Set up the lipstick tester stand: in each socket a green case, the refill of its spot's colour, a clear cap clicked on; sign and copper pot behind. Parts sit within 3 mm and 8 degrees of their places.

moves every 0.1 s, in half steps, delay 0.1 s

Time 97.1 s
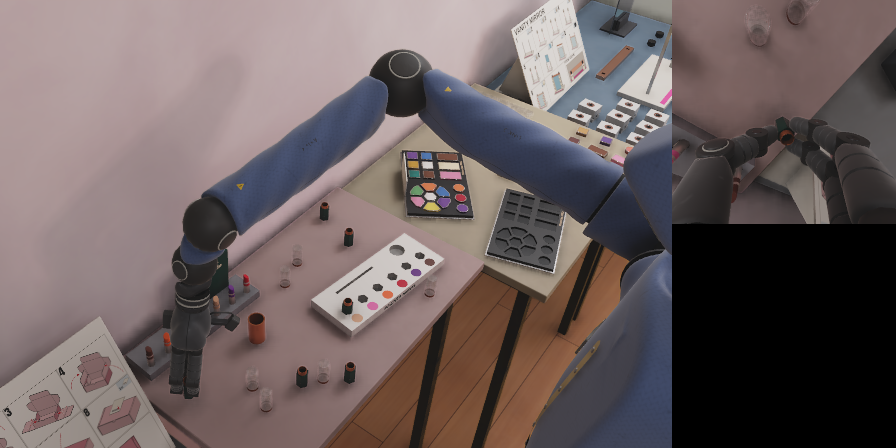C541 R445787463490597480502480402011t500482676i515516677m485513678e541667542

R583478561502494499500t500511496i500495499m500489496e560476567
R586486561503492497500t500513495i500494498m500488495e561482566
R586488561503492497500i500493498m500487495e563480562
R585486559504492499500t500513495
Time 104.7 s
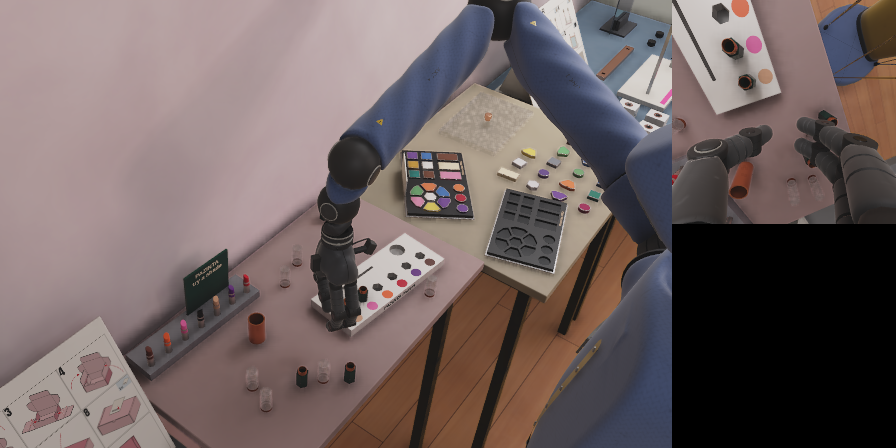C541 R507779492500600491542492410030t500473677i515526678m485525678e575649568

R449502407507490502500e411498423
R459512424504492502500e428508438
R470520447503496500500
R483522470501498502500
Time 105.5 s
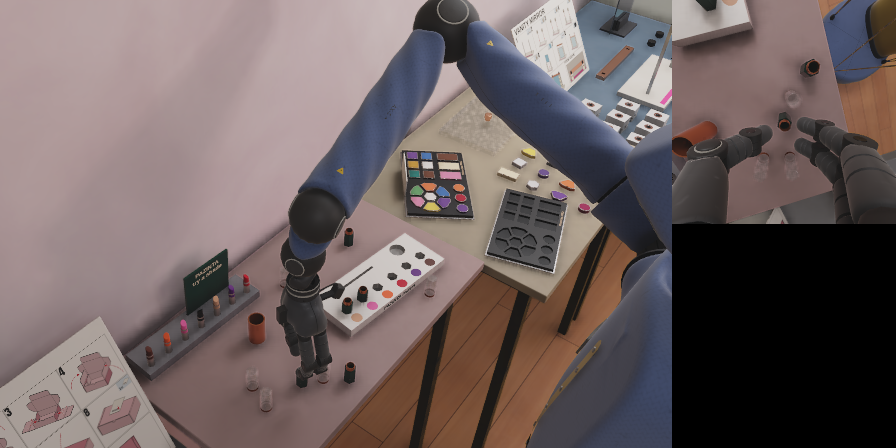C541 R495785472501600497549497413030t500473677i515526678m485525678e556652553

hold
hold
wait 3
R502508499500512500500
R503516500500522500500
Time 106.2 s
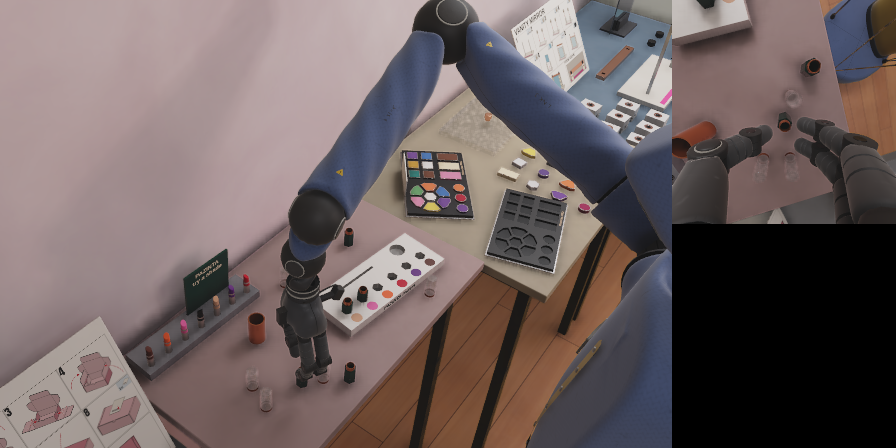C541 R495785472500600496548497412030t500473677i515526678m485525678e556653553

R503528500500524500500
R502534499500518500500
R502532499500510500500
R500524497e493516501
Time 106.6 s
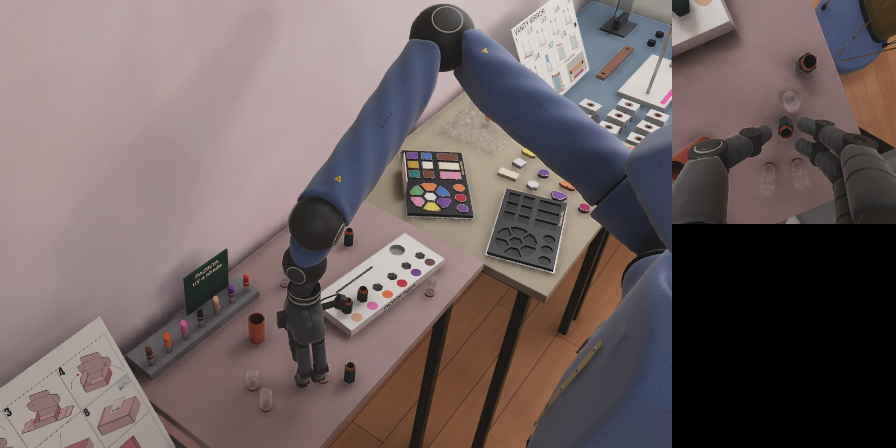C541 R496790472500600496535496406030t500473677i515526678m485525678e555657554

R502512496
R502502496501500502500
hold
hold
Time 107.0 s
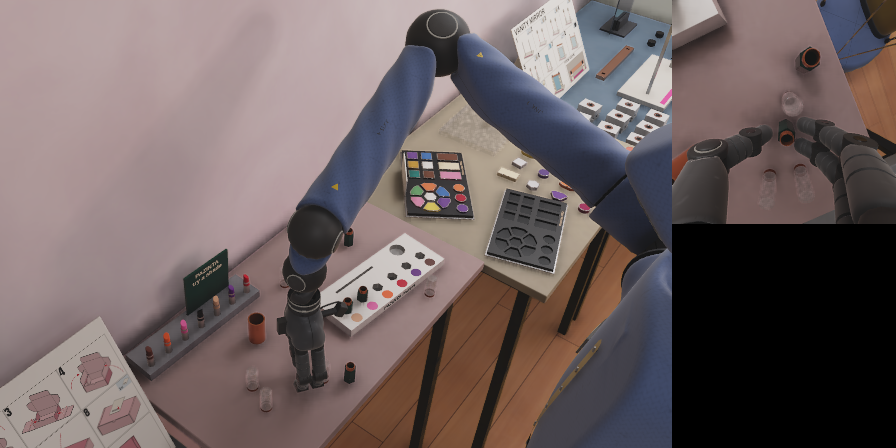C541 R496794472500600496534497406030t500473677i515526678m485525678e554659554

Rt500505500i500496500m500496500
Ri500495500
Rt500506500i500495500m500495500
Rt500505500i500495500m500495500
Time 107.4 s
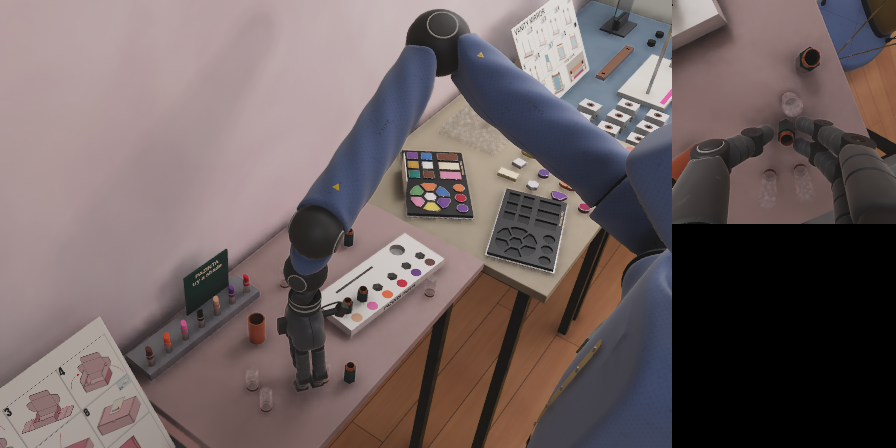C541 R496794472499600496534497406024t500477677i515523678m485523678e554659554

Rt500505500i500495500m500495500
Rt500505500i500495500m500495500
Rt500501500i500495500m500500499
Ri500495500m500501500
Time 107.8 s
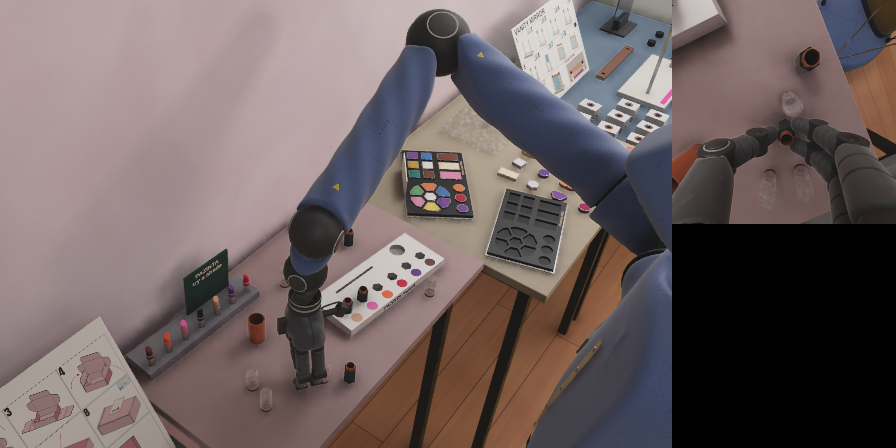C541 R496794472499600496534497406014t500482677i515517678m485518678e554659554

Rt500504498i500498499m500497499
Rt500510496i500496497m500493498
R502496499t500510496i500495497
R502478499t500510497i500493498m500493498
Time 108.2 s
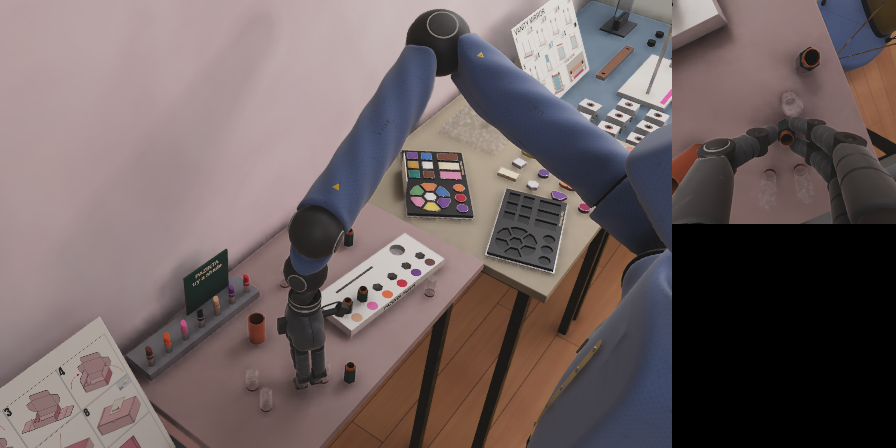C541 R496794472499600496534497406011t500483676i515516678m485518678e554659554

R504456505t500510497i500493498m500492498
R515436521
R529428541500502500500i500492497
R543436560m500491497e576458549
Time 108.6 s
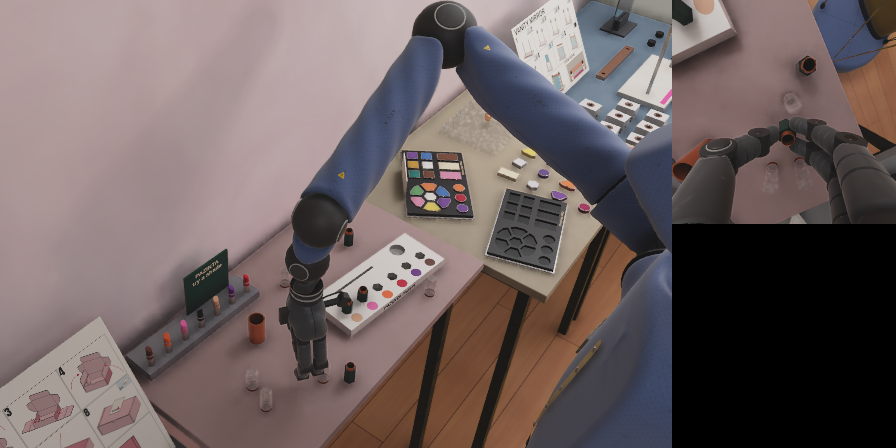C541 R497786475499600497534497406010t500484677i515516678m485518678e558654556

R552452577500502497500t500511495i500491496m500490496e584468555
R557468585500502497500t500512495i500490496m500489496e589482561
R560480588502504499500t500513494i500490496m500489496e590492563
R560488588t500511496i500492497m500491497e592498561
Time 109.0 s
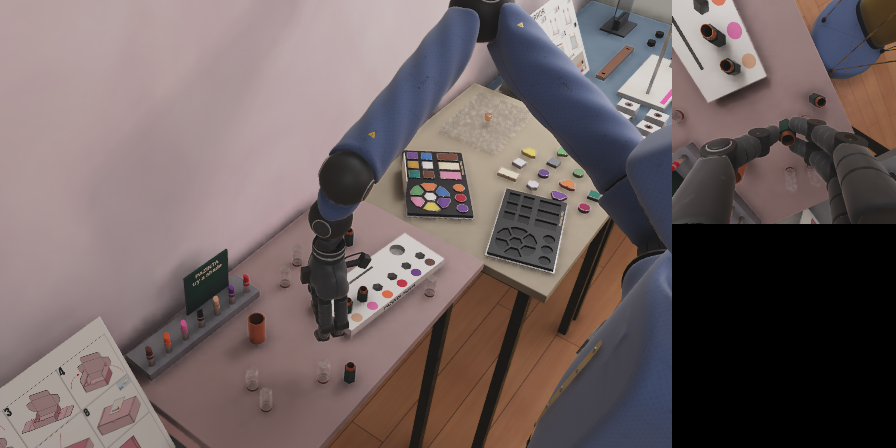C541 R509775492499600496532496405010t500484676i515515678m485517678e580646571

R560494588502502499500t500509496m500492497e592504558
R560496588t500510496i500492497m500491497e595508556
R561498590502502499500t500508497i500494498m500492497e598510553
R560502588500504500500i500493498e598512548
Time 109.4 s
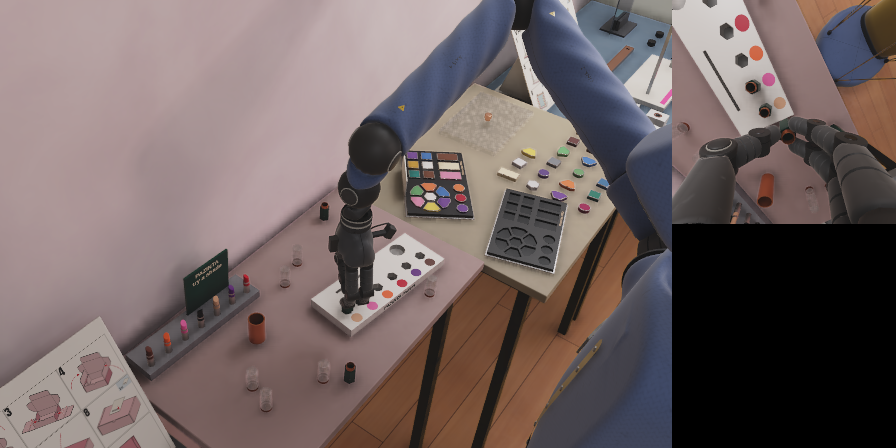C541 R519775510499600496530497405009t500485676i515515677m485517678e595647580

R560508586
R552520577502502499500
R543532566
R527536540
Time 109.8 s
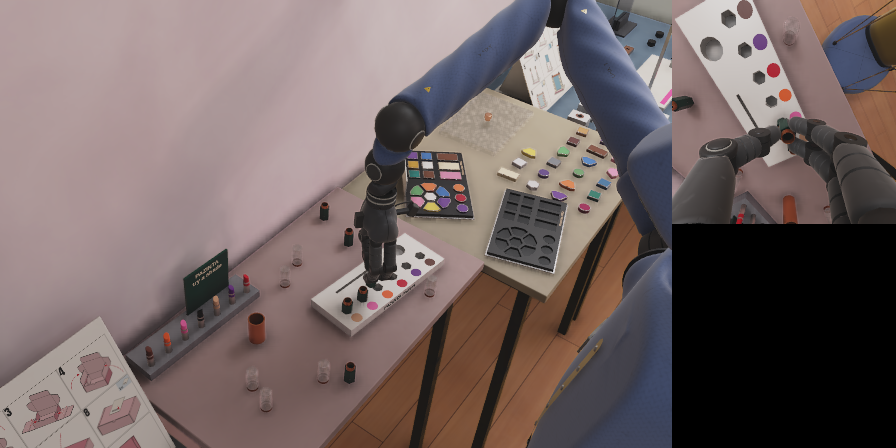C541 R533778530499600496529496404009t500485676i515515678m485517678e618652591

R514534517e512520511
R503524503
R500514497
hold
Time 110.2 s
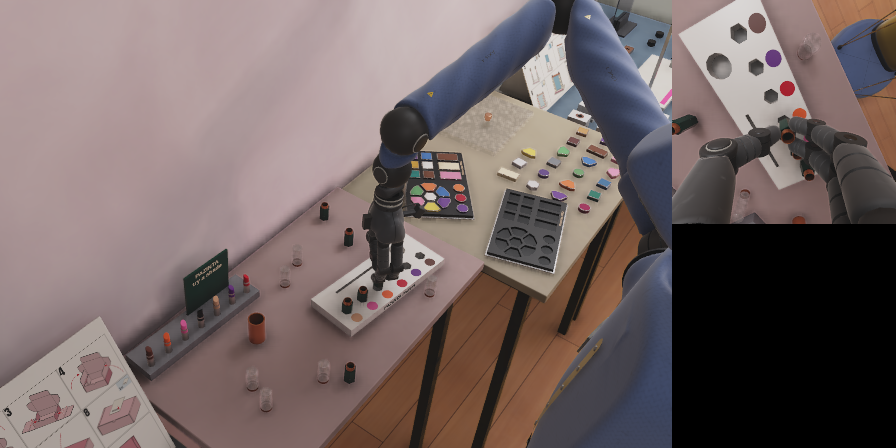C541 R535784534499600496529497404009t500485676i515515678m485517678e619655592

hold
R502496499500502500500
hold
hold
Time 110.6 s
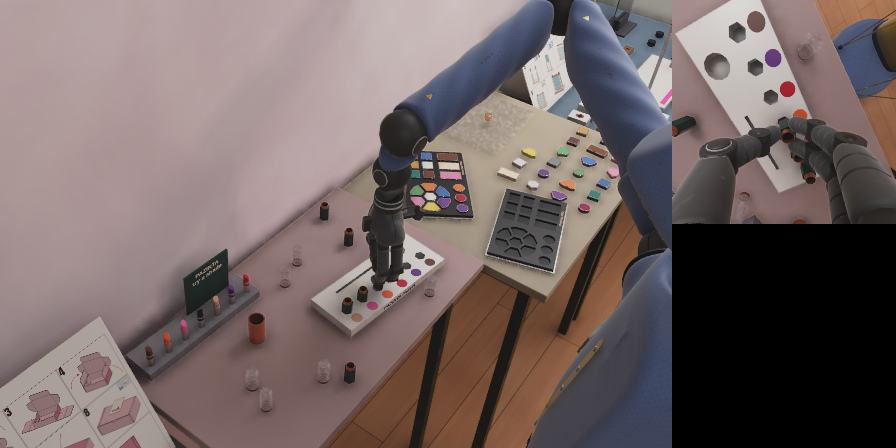C541 R535785534499600496528497404009t500485676i515515678m485517678e619656593

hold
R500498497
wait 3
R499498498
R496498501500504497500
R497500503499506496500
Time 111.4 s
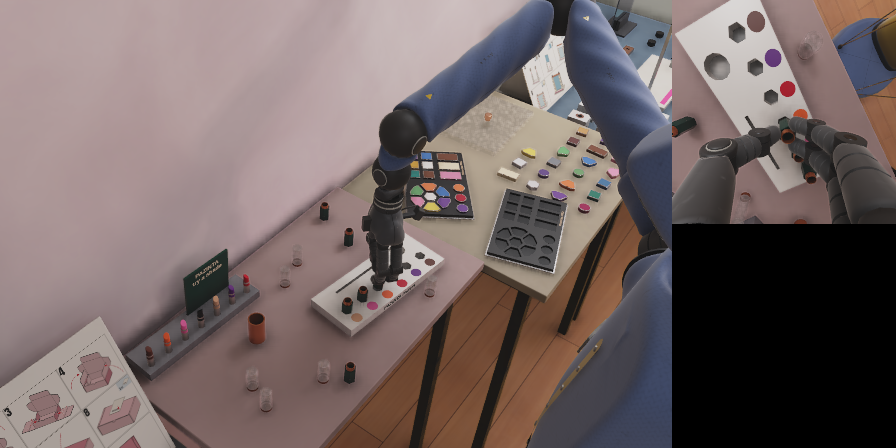C541 R535785535500600496527496404009t500485676i515515678m485517678e618656592

R499504498
R502508496
R502508496
R502508499
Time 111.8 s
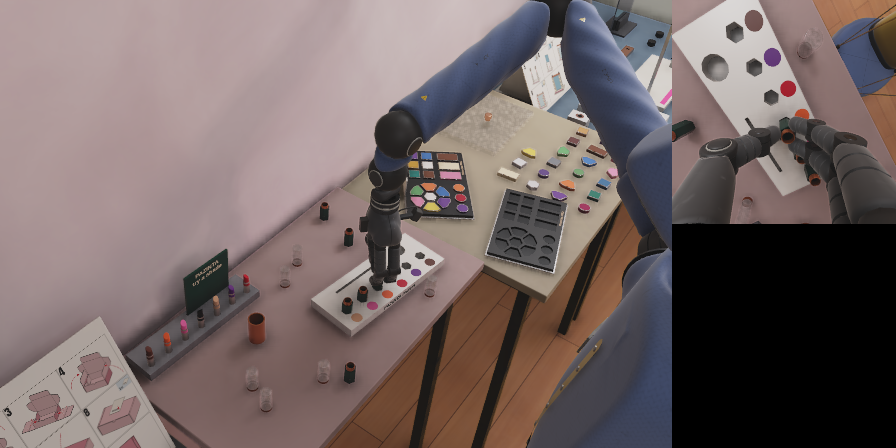C541 R535787535501600496525496403009t500485676i515515678m485517678e617657593

R500508497
R500508497
R500506497
R500506497
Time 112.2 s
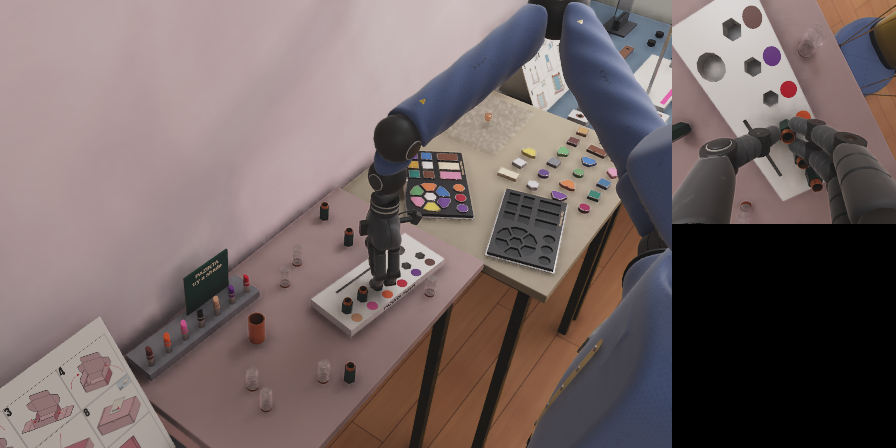C541 R535789535501600496525495403009t500485676i515515678m485517678e616658593

R500506497
R500506497
hold
R500498497i500492497m500491497
Rt500510496i500491496
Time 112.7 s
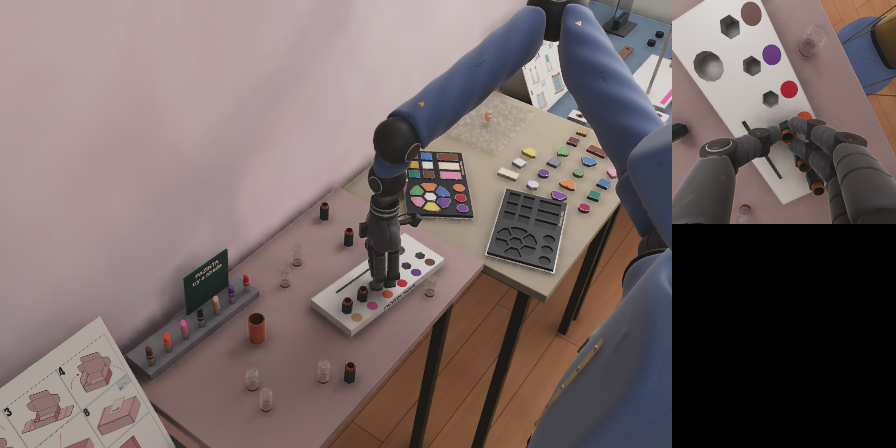C541 R535790535501600496525496403009t500485676i515515678m485516678e616659593

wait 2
Ri500492497
hold
Rt500507498i500494498m500494498
Rt500502499i500498499m500498499
Rt500499500i500501500m500501500
Rt500498500i500502500m500502500
Rt500497500i500503500m500503500
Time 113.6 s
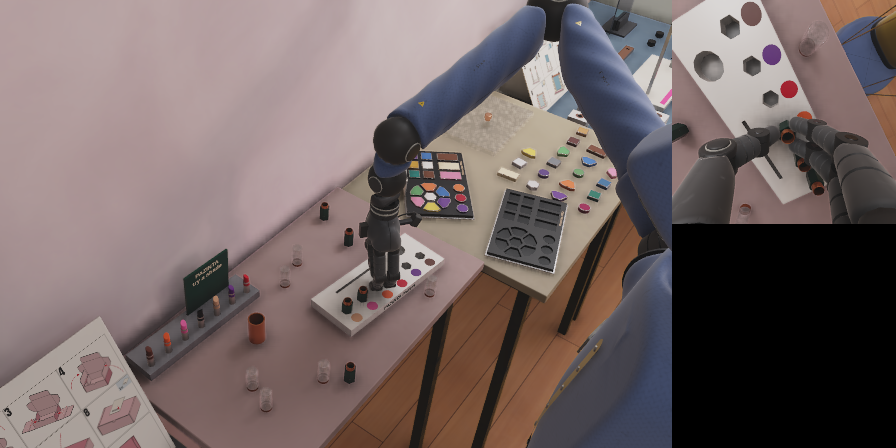C541 R535790535501600496525496403012t500483677i515516678m485518678e616659593

Rt500495500i500505500m500505500
Rt500491500i500510500m500509500
Rt500493500i500510501m500510501
Ri500510501m500510501
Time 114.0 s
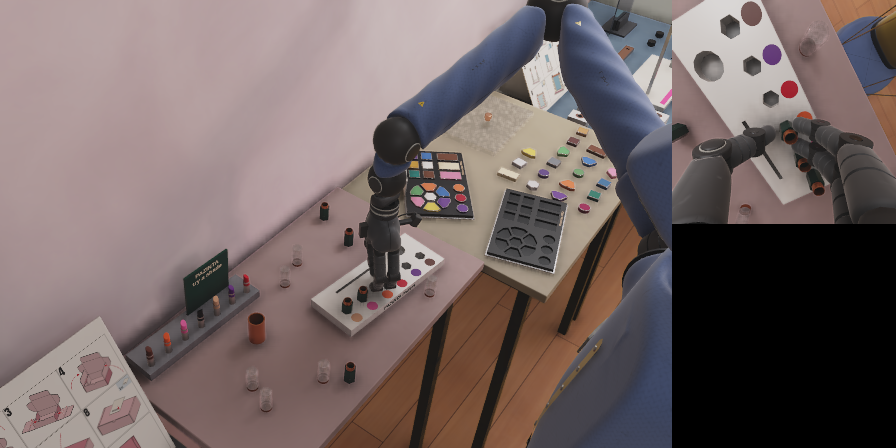C541 R535790535501600496525496403027t500475677i515524678m485525678e616659593

Ri500503501m500503501
R500492497i500499500m500498500
R502476499i500497500m500496500
R499460490
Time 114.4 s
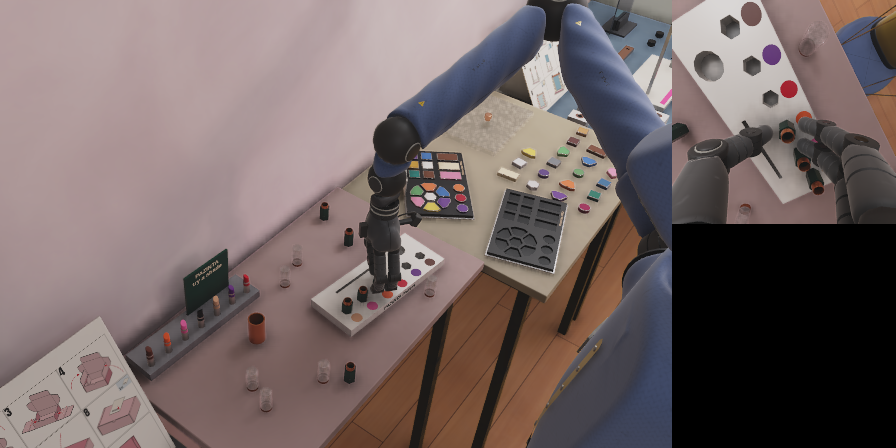C541 R535789535501600496525495403031t500474677i515527678m485527678e617658593

R492456462502496499500
R483462433502494499500
R475474409500492500500e436478471
R473484397500492500500e426480466
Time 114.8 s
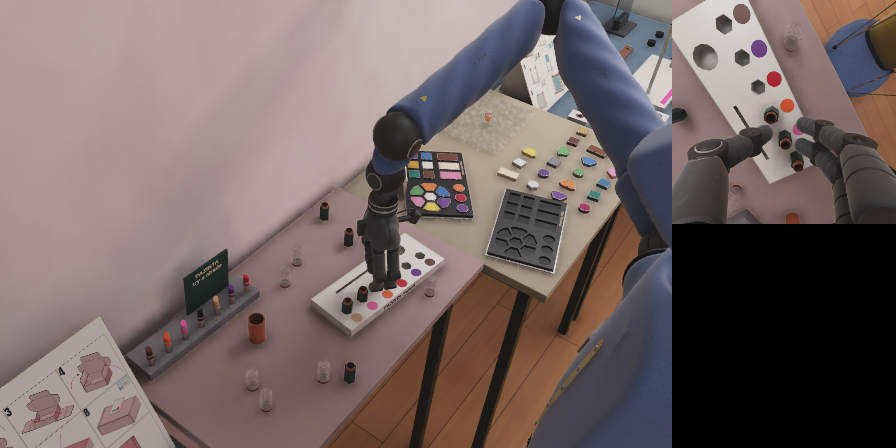C541 R532782523502600496529496404029t500474677i515525678m485525678e608653588

R472488393500490503500e419486461
R473490391500488503500e420488458
R472488393498488501500
R473490391498490501500
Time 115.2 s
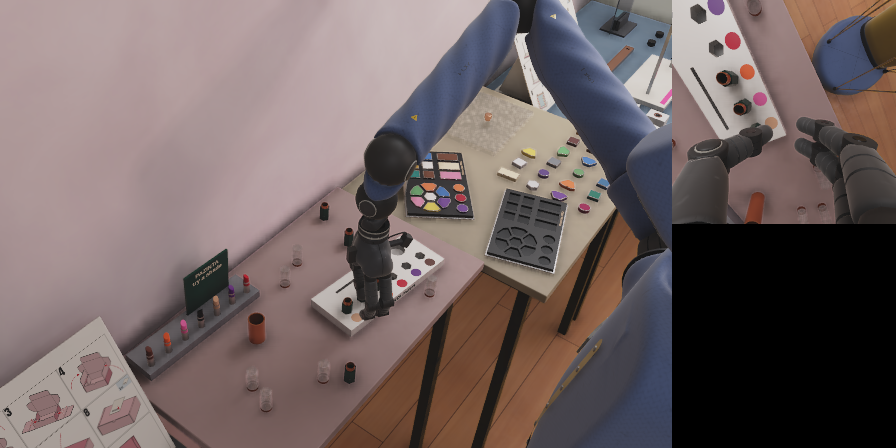C541 R526780501501600497536497407029t500474677i515525678m485525678e590649578

R472492393498490501500e419496448
R473496397498490501500e422494446
R478508416500492500500
R485518439
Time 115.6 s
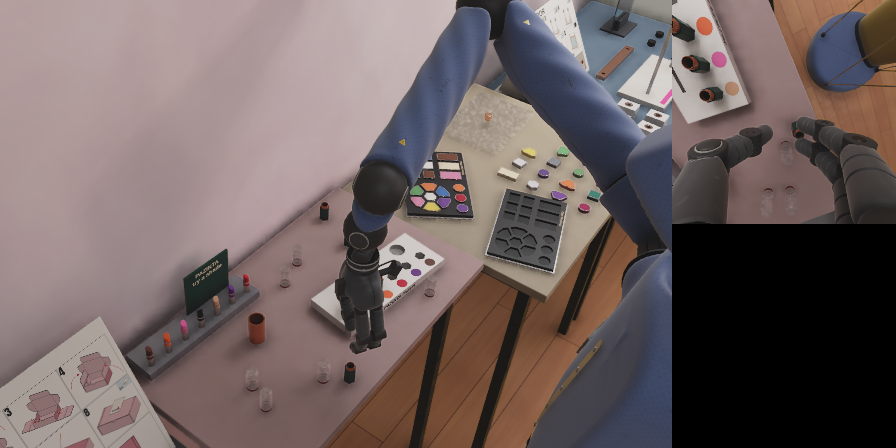C541 R520780480501600497542497409029t500474677i515525678m485525678e573647566

R491522465498498501500
R497520484498498501500
R500514494498498501500
R502508496
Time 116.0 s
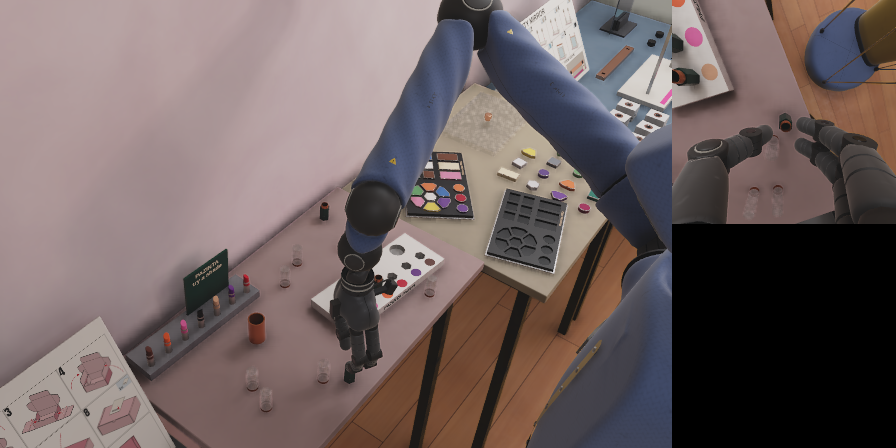C541 R519784476501600497544497410029t500474677i515525678m485525678e568651564

R500502497
R500500497
hold
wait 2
R500512497
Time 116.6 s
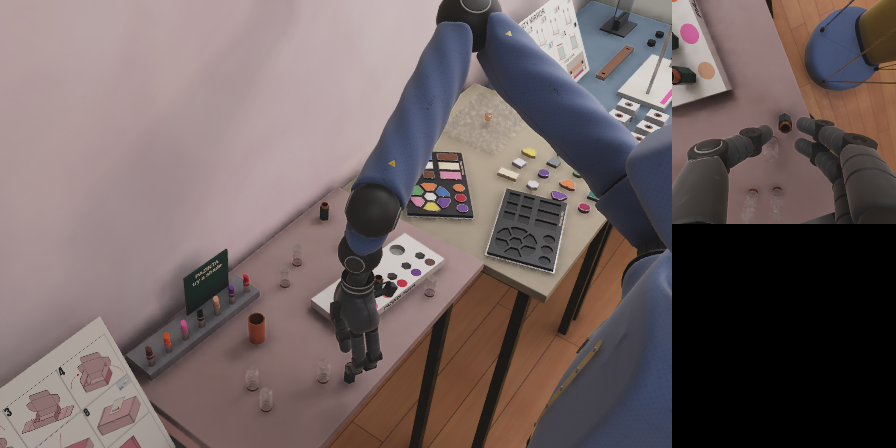C541 R519785476500600496544497410029t500474677i515525678m485525678e568652564

R499526496
R499534496
R500532497
R503526497e493518501
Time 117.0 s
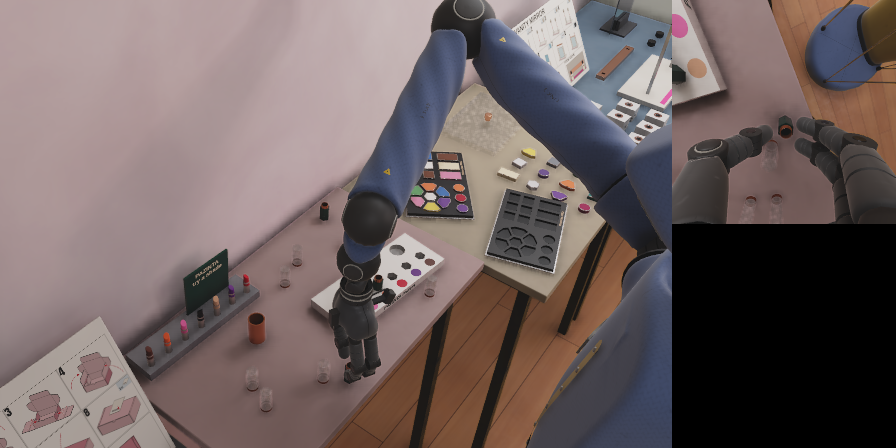C541 R519790476500600496544496410029t500474677i515525678m485525678e566655564

R503516497
R500506497
hold
hold
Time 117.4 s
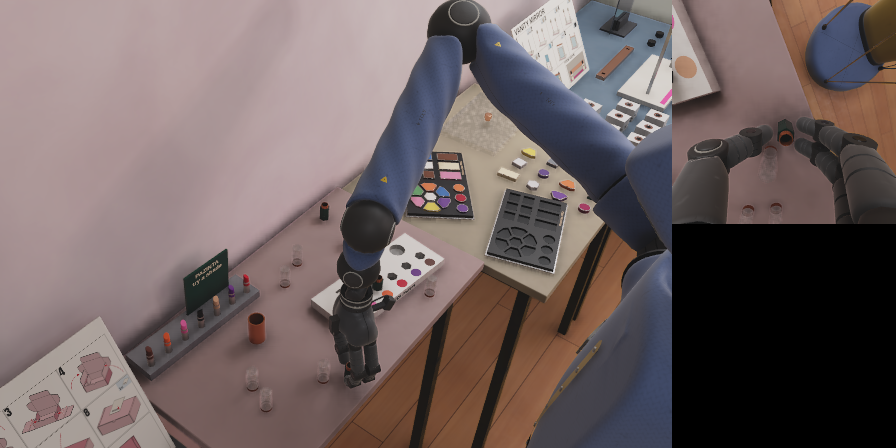C541 R519794476500600496544497410029t500474677i515525678m485525678e564658564

hold
Rt500505500i500495500m500495500
hold
Rt500505500i500495500m500495500
Rt500505500i500495500m500494500
Rt500505500i500495500m500495500
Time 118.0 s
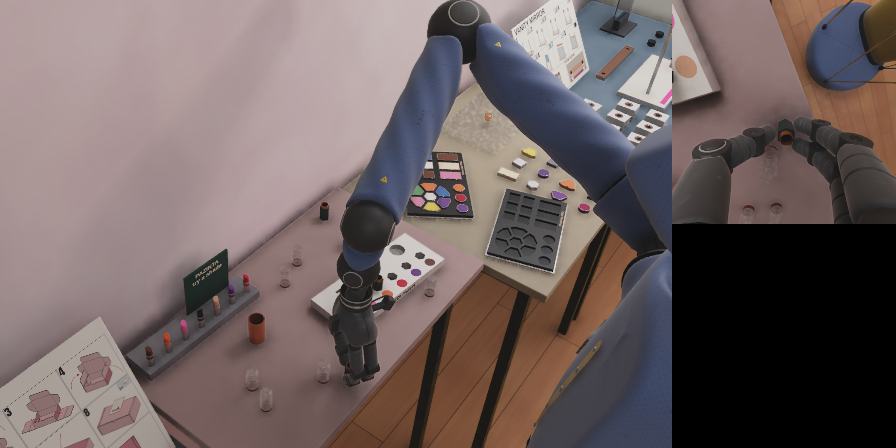C541 R519794476500600496544497410020t500478677i515521678m485521678e564658564

Rt500505500i500495500m500494500
Rt500500499i500495500m500499500
Rt500502499i500499499m500498499
Rt500507497i500496498m500494497
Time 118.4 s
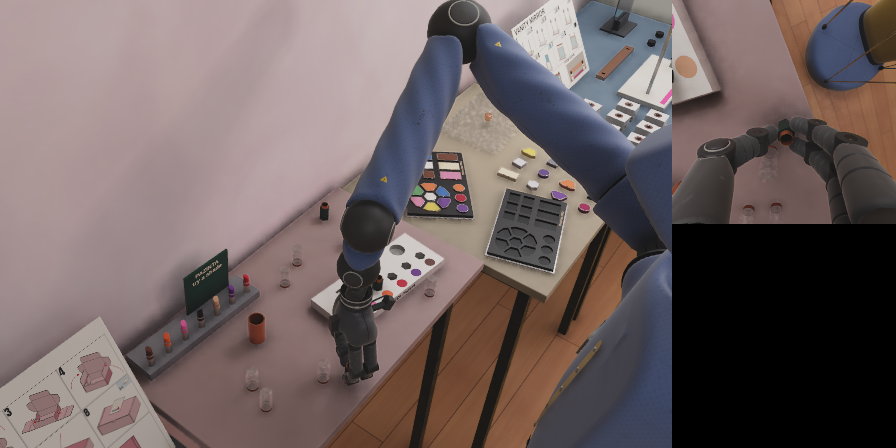C541 R519794476500600496544497410013t500481677i515516679m485518679e564658564

Rt500512496i500494497m500491497
hold
Ri500493498
R503488500
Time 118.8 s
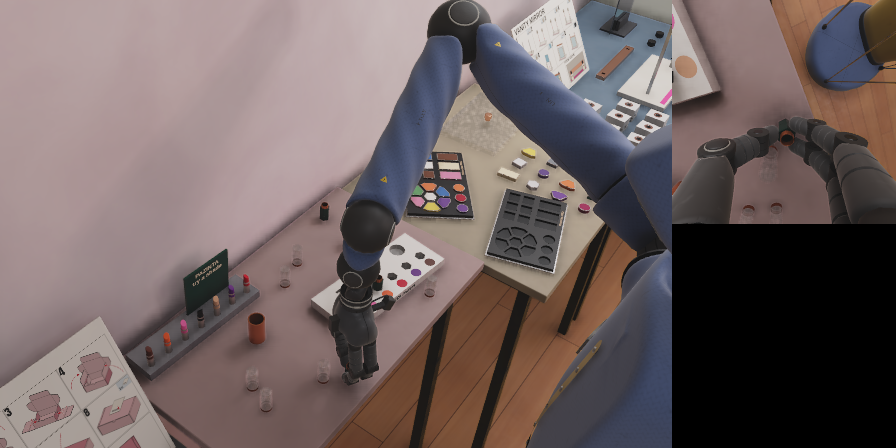C541 R519794476500600496544497410011t500483676i515516678m485517678e564658564

R504472505
R509462523500502500500
R520462551500504500500
R531468576500506500500e582482553
